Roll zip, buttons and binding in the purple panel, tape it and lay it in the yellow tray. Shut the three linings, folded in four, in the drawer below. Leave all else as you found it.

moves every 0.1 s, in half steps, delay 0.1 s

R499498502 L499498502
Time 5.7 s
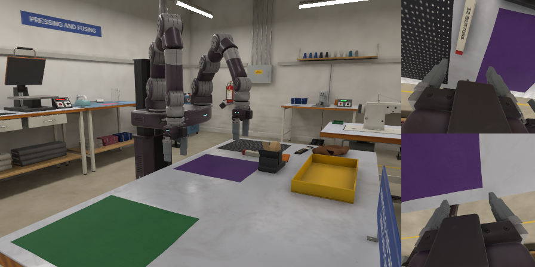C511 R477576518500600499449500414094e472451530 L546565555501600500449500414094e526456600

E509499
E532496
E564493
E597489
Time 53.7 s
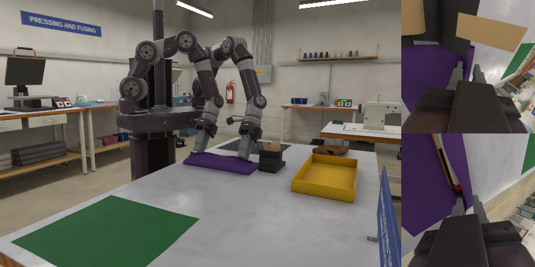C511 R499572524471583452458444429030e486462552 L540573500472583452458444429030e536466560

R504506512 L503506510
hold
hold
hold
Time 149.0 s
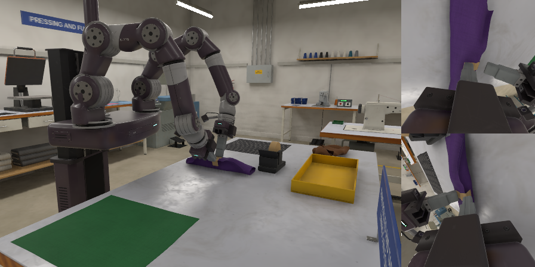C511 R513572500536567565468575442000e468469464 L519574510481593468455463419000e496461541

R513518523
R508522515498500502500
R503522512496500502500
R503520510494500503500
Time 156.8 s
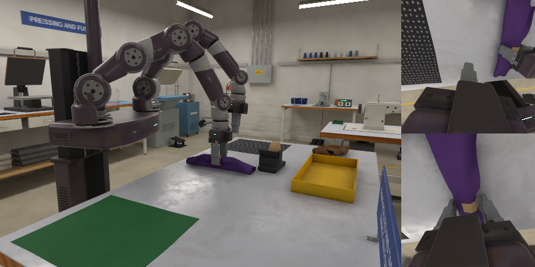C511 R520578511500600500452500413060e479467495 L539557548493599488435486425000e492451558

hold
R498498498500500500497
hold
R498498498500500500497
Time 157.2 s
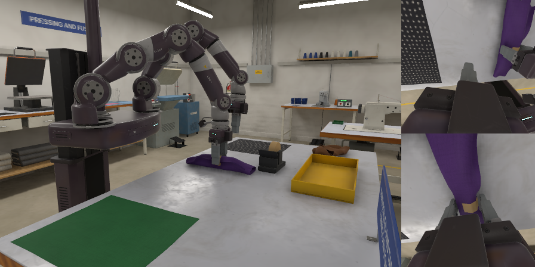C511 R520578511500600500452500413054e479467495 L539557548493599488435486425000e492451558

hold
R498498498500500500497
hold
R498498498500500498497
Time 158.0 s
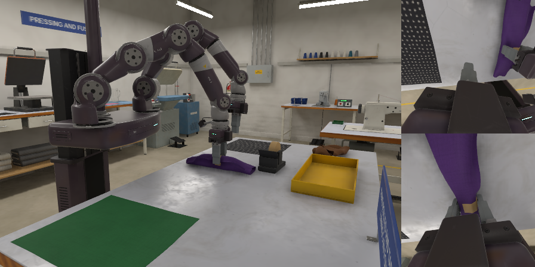C511 R520578511500600500452500413042e479467495 L539557548493599488435486425000e492451558

hold
R498498498500500500497
hold
R498498498500500500497
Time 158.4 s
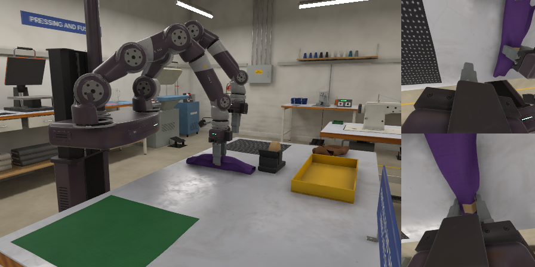C511 R520578511500600500452500413036e479467495 L539557548493599488435486425000e492451558

hold
R498498500500500500497
hold
R498498498500500500497
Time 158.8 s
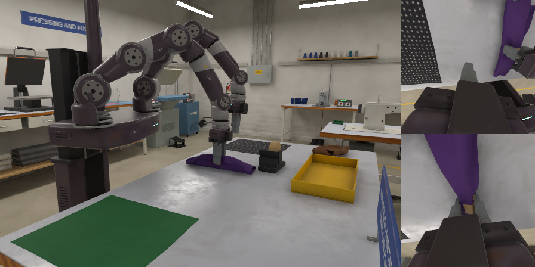C511 R520578511500600500452500413030e479467495 L539557548493599488435486425000e492451558

hold
R498500498500500500497
hold
R498498500500500498497
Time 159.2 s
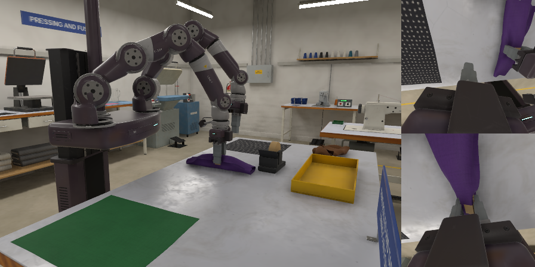C511 R520578511499600500452500413028e479467495 L539557548493599488435486425000e492451558

hold
R498500498500500500497
R498500498500500500497
R498500498500500500497
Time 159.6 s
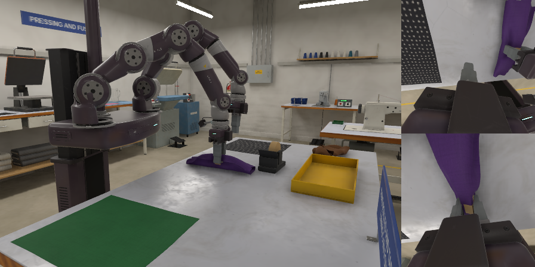C511 R520578511500600500452500413026e479467495 L539557548493599488435486425000e493451558

hold
R498500498500500500497
R498498498
R498490498
R498480498500500500497
R498468500500500500497
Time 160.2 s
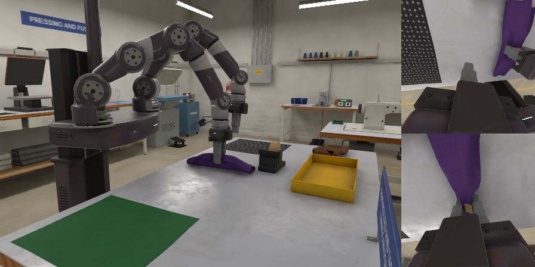C511 R520577511500600500452500413025e479466495 L539557548493599488435486425000e493451558

R498458500500500500497
R498448498
R498446498
R498464498
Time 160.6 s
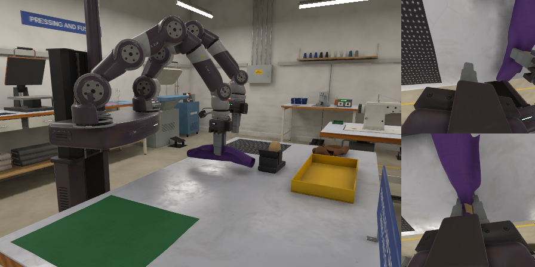C511 R520567511500600500452500412025e476461494 L539557548493599488435486425000e492451558

R498486498
hold
hold
hold
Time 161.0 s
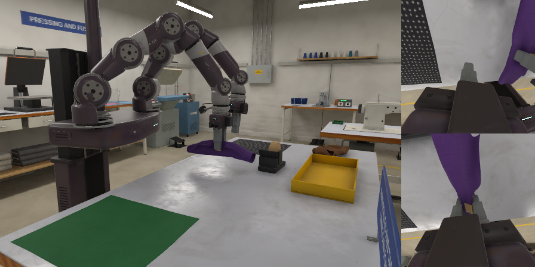C511 R520565511500600500452499413025e474458493 L539557548493599488435486425000e493451558

hold
R496498498
hold
hold
R498498498
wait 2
R498498496
hold
R496498497 B500501500
R493498495 B501502500
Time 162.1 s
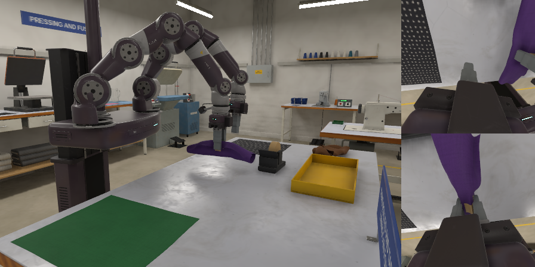C511 R520565511500600500452499413025e474458493 L539557548493599488435486425000e492451558

R495498495 L498498500 B501503500
R495498495 B501504501
R493498493 B501504501
R493498491 B501504500
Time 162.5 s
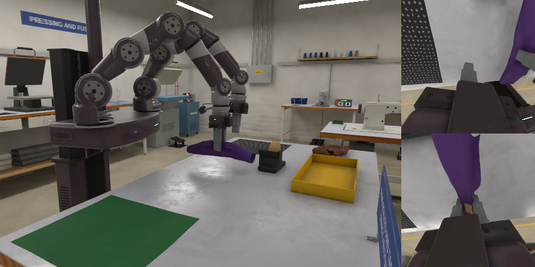C511 R520565511500600500452500412025e474458494 L539557550493599488435486425000e493451560

R493498489 B501505500
R490498487 B502506501
R490498487 B502506501
R490498485 B502506501
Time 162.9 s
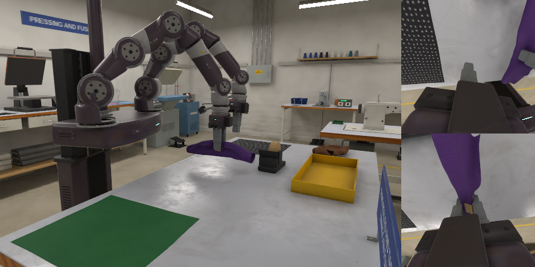C511 R519565511500600500452500412025e475457495 L540557552493599488435486425000e494451562

R490498483 B502507501
R488496483 B503508501
R488498483 B503509500
R488498483 B503509501
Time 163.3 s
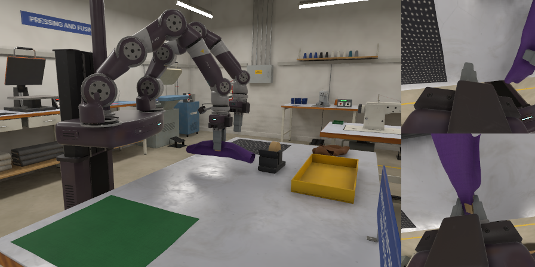C511 R519565511500600500452500412025e476455496 L542557555493599488435486425000e496451565

R488498481 B502509501
R486498480500502500500 B503510501
R483498478 B503511501
R485498478 B503511501
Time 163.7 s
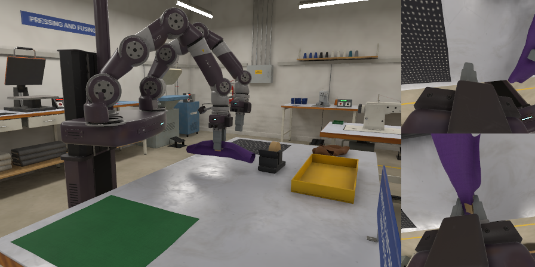C511 R519565511500600500452500412025e477454497 L544557559493599488436486425000e498451569

R485498478 B503511501
R483498476 B504512502
R485496474 B504513502
R485498473 B504513501
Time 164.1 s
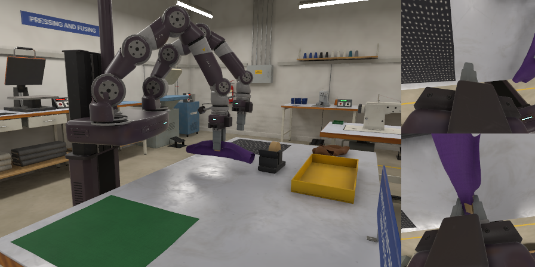C511 R519565511500600500452500412025e479452499 L547557564493599488436486424000e501451573

R483498474 B504513501
R481498474 B504513501
R481498472500502500500 B504514502
R481498472 B504515502
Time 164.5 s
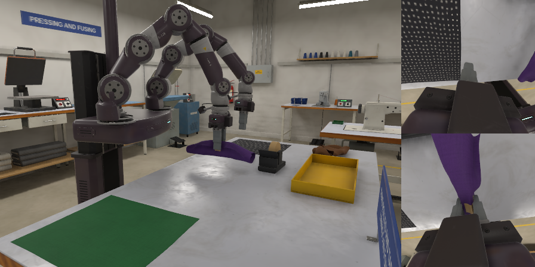C511 R519565510500600500452500412025e481450502 L550557569493599488436486424000e504451579

R481498472 B504515502
R481498472 B505515501
R481498470 B505515501
R481498468 B505515502
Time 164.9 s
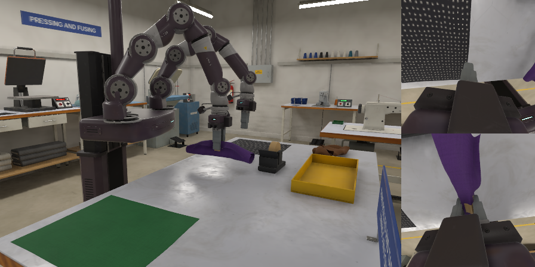C511 R519565511500600500452500412025e483448504 L553557576493599488437486424000e507451585

R481498468500502500500 B504515502
R481498470 B505516502
R479498470 B505516502
R479498468 B505516502
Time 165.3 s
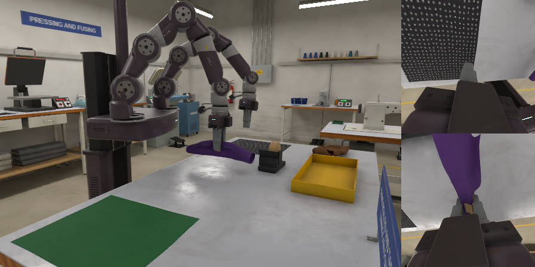C511 R519565510500600500452500412025e485447507 L557557583493599488437486424000e510451592

R481498468 B505517501
R479498468 B505517501
R479498468 B505516502
R479498466500502500500 B505516502
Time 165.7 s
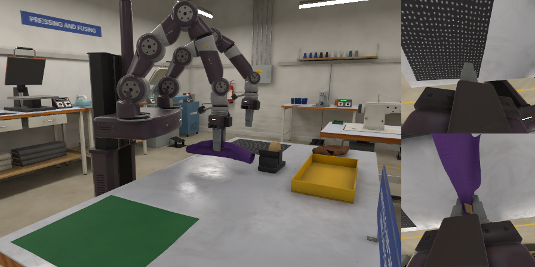C511 R519565510500600500452500412025e487445509 L560557590493599488437486423000e514451599

R477498466 B505517502
R479498468 B505517502
R479498470 B505517502
R479498468 B505517502
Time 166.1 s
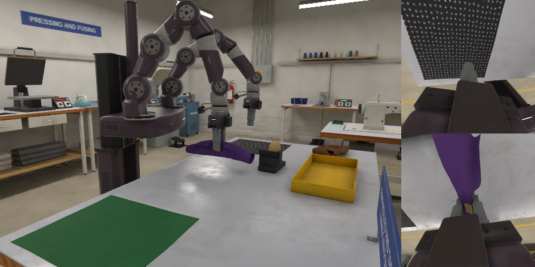C511 R519565510500600500452500412025e490444512 L564557597493599488438486423000e517451606

R479498468 B505517502
R479498468500502500500 B505517502
R479498468 B505516501
R479498468 B505516501
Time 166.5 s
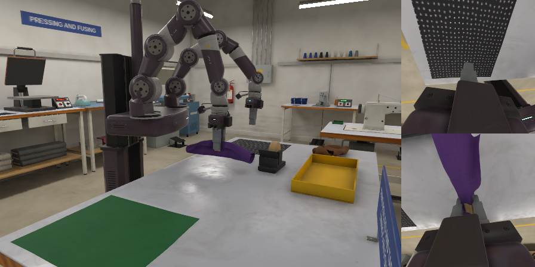C511 R519565510500600501452500412025e492443514 L568557605493599488438486423000e521451613

R479498467 B505516502
R480498469 B504516502
R480498471 B504516502
R480498471498502500500 B505516502
